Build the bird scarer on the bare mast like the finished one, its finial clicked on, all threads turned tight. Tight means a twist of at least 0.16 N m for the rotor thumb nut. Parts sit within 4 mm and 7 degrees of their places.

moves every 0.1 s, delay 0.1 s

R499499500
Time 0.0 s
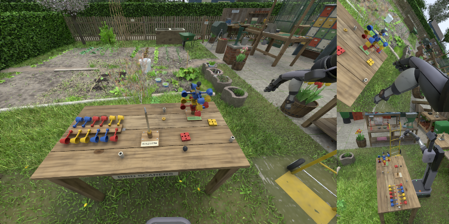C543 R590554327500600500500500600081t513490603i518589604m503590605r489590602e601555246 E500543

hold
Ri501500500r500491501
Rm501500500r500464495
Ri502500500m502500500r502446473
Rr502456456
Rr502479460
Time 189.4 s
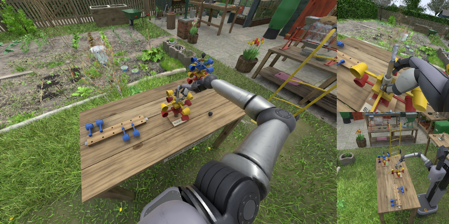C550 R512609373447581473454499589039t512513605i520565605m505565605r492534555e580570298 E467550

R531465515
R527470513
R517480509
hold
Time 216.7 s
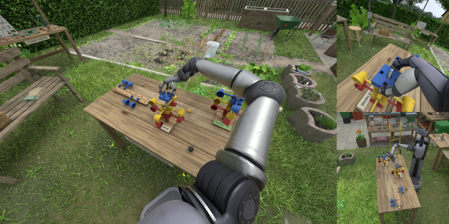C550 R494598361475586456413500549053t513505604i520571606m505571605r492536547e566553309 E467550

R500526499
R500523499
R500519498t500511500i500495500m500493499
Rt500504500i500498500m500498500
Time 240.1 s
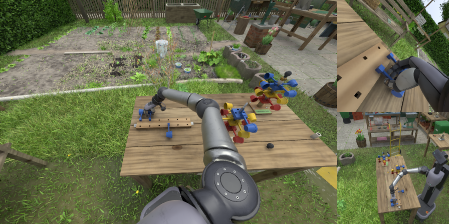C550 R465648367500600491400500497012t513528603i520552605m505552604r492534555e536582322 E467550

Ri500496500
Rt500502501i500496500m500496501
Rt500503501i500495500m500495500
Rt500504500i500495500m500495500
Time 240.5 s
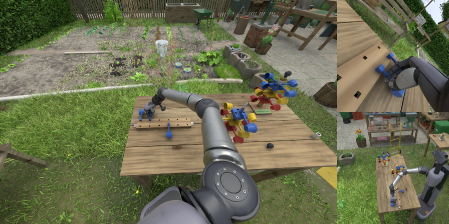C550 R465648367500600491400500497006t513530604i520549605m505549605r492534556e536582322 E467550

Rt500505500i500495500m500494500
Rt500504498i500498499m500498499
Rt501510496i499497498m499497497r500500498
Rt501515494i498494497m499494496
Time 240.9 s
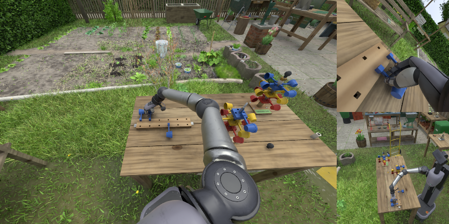C550 R465648367500600491400500497003t513531605i520547605m506546606r492534555e536582322 E467550

Rr500500497
R500494499
R500489499i499493497r500500498
R500484499r500500498
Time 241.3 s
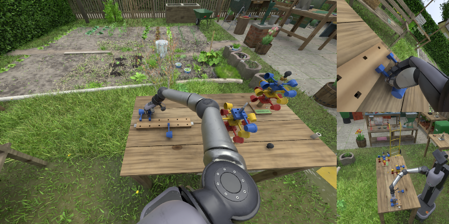C550 R465647367500600491400500497001t513532604i519547605m505546605r492534553e536582322 E467550

R500480499
R499477498r500500498
R499475499
R499481499r500500498
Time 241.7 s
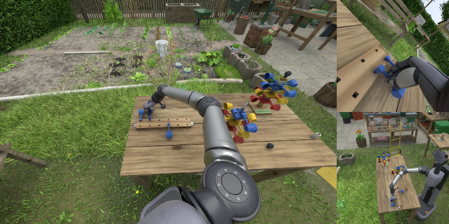C550 R465641367500600491400500497001t513532604i520546605m505546605r492534550e537579323 E467550

hold
hold
Rr500501498
hold
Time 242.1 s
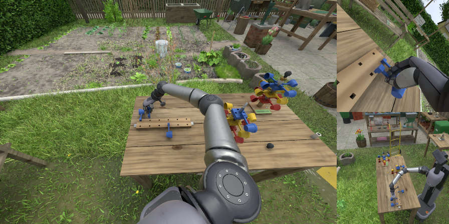C550 R465638367501600491400500497001t513532604i520546605m505546605r492534549e538577323 E467550

hold
R502490499
R506481498500498501500r500501499
R521472496501495501500e522493496
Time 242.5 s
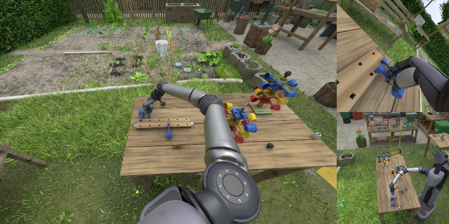C550 R465637367501600491400500497001t513532604i520546605m505546605r492535547e539576323 E467550

R538468494501490501500
R558464492502486501500
R571462491502482502500
R577459489502481502500
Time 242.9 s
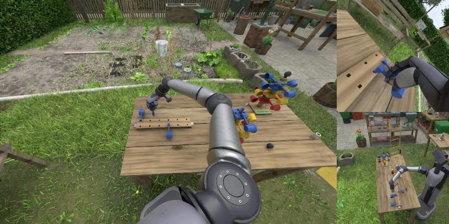C550 R480626366500600493401499484001t513532604i520546605m505546605r492536546e550574320 E467550

R580458487502482502500
R580457486503484502500
R581457484503486501500
R581457484503489501500
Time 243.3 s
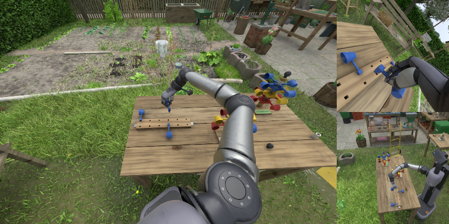C550 R502615363499600496405497468001t513532604i520546605m505546605r492536546e565570312 E467550

R581458483503492501500
R582460483503497501500
R583462484503501501500
R585466486503505500500
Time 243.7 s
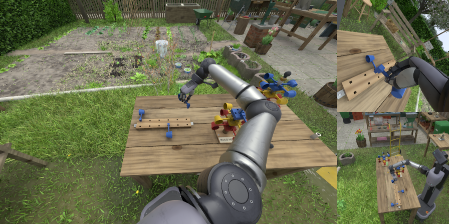C550 R527602358497600500408498461001t513532604i520546605m505546605r492536546e578569302 E467550

R586470488503509500500
R588476491503513501500
R589481494503516501500
R589487498503518501500
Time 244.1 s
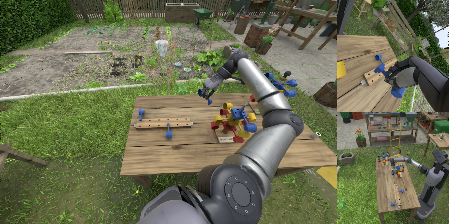C550 R554593355497600504405498470001t513532604i520546605m505546605r492536546e585570292 E467550

R586492500502518501500
R573500497502516501500
R556508492501512501500
R536514488501508500500
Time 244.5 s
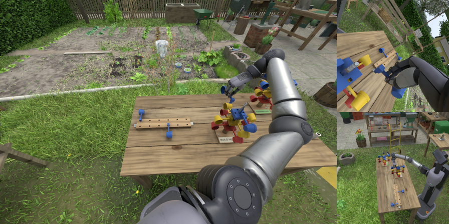C550 R579591355495600507401496488001t513532604i520546605m505546605r492536546e586571289 E467550

R520516486e510502482
R508513489
hold
hold
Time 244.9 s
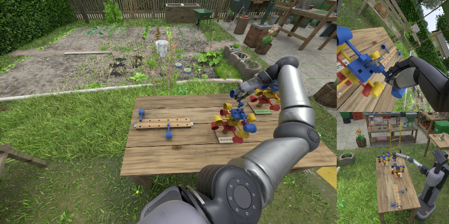C550 R586597351496600508400496493001t513532604i520546605m505546605r492536546e589572285 E467550

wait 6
R498499500
hold
hold
R498500501
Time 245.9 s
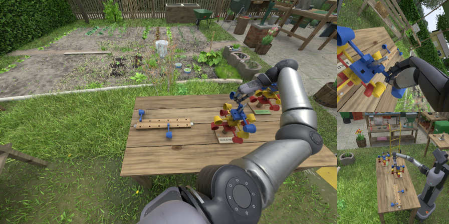C550 R586598351496600508400497493001t513532604i520546605m505546605r492536546e589573284 E467550

R498501501
R498502501500501500500
R498503501
R499504500
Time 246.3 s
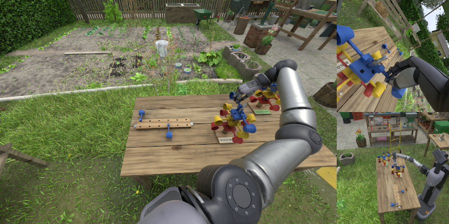C550 R586598351496600508400497493001t513532604i520546605m505546605r492536546e589573284 E467550

R499504500
R499504500
R499503500
R499504500497500500500
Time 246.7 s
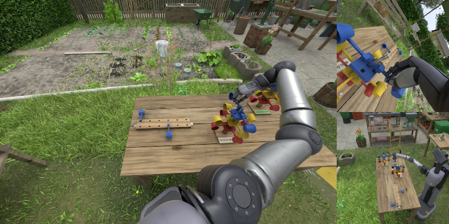C550 R586600351496600508400496494001t513532604i520546605m505546605r492536546e589573284 E467550

R499505500495500499500m499493496
R498504500495500499500
hold
R499500500498500500500
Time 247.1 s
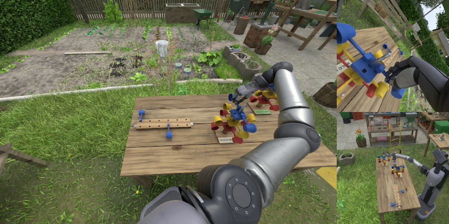C550 R586601351497600503400497494001t513532604i520546605m504546605r492536546e588572286 E467550

hold
hold
hold
hold
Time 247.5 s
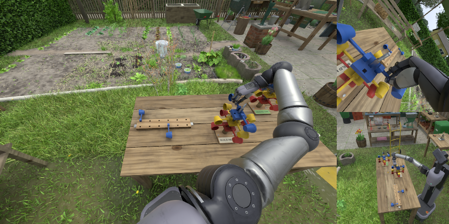C550 R586601351496600502400496494001t513532604i520546605m504546605r492536546e588572286 E467550

R498502500499499499500
R498505500497499498500
R498508501496499498500
R498508501495499498500t501510496i499495498m500495497
R498506501t500503499i500498499m500498499
